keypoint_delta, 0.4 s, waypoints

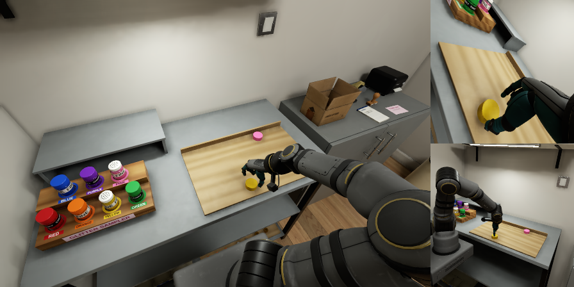R 131 585 404, 0 100 0, -71 0 71, 36, tips 12 6 105, 13 73 105, 6 37 63. Base. Camera 1485, 0 71 70, 100 0 0

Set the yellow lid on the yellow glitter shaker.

R499525499494500506505500495t500507500i500492500m500500500 B500500500
